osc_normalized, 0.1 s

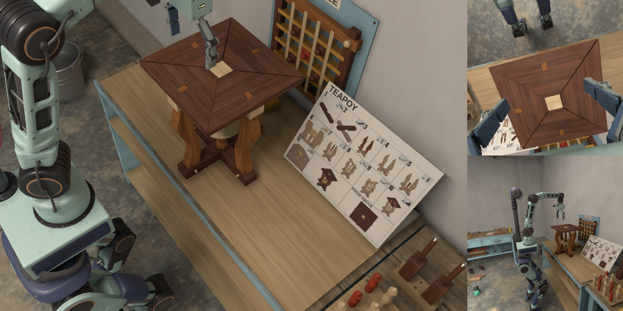R 454 31 501, -1 1 -100, -1 100 1, 138. Base. Camera -1 -705 1247, 37 46 -81, 79 -61 1

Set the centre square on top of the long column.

done
